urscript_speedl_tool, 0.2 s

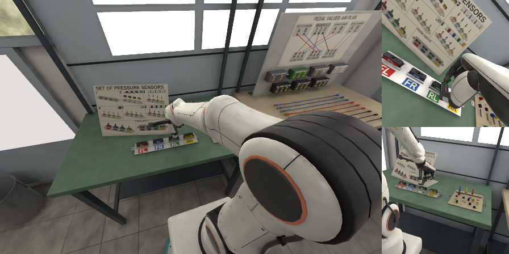R -98 570 531, 0 100 1, -25 -1 97, 0, tips 25 53 154, 26 78 157, 9 64 89, -14 60 80, -31 60 72. Base. Camera 1492, 0 70 72, 100 0 0

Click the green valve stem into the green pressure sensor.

speedl(in_tool([0.000, -0.001, 0.024, -0.19, 0.03, 0.00]), a=5)
rq_move(254)
set_thumb([0.000, 0.000, 0.000])
set_index([0.000, 0.000, 0.000])
set_middle([0.000, 0.000, 0.000])
set_ring([0.000, 0.000, 0.000])
set_little([0.000, 0.000, 0.000])
set_base([0.000, 0.000, 0.00])
